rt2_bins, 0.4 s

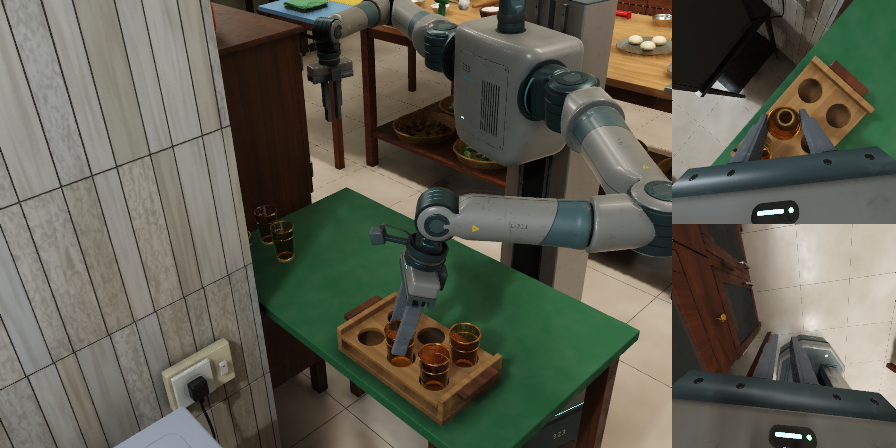R 291 -509 868, 0 0 -100, -100 1 0, 22. L 607 435 845, 24 -11 -97, -42 -91 0, 55. Base. Camera 1051 1236 1648, -33 -78 -52, -90 43 -7

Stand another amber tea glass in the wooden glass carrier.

0 128 128 128 128 128 128 211 128 129 122 128 128 128 151 128 128 128
